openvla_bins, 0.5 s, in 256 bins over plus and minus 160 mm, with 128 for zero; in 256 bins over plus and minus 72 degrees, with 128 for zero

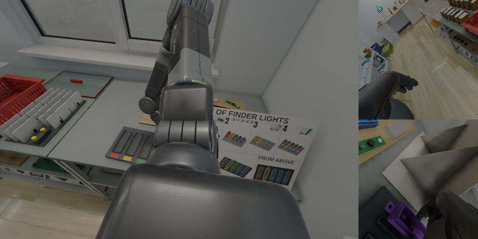R -26 123 626, -11 89 44, 98 18 -12, 18, tips 15 24 124, 15 69 125, 6 45 63, -10 43 56, -22 42 51. L -524 143 -56, -4 68 73, 99 14 -7, 96, tips 15 12 123, 21 -106 124, 4 -106 125, -13 -107 122, -28 -104 102. Base. Head -81 47. Camera 601, 4 -68 -73

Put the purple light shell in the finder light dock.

128 130 129 128 128 128 7 128 128 128 128 128 128 128 128 128 128 128 128 128 128 128 128 128 128 128 128 128 255 128 128 128 128 128 128 128 128 128 128 128 128 128 128 128 128 128 128 128 128
